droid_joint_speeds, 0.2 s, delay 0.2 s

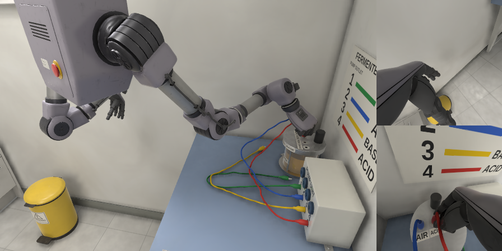R joints 31 9 65 -23 -77 103, 631 -442 175, 42 9 -90, -10 -99 -14, 0, tips 12 36 125, 21 58 128, 5 44 122, -12 43 56, -28 41 51. L joints -24 -3 136 -19 -105 16, 211 306 153, -47 -2 -88, -78 -47 42, 96, tips 15 12 123, 26 -105 124, 5 -106 125, -16 -106 122, -40 -102 103. Torso joints 573. Base. Camera -289 -712 713, 61 62 -50, 70 -72 -4

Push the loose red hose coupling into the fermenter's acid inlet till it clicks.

[0.02, -0.01, -0.03, -0.01, 0.01, 0.01, 1.00, 0.000, 0.000, 0.000, 0.000, 0.000, 0.000, 0.000, 0.000, 0.000, 0.000, 0.000, 0.000, 0.000, 0.000, 0.000, 0.00, 0.00, 0.00, 0.00, 0.00, 0.00, 0.00, 0.000, 0.000, 0.000, 0.000, 0.000, 0.000, 0.000, 0.000, 0.000, 0.000, 0.000, 0.000, 0.000, 0.000, 0.000, 0.000, 0.000, 0.000, 0.00]
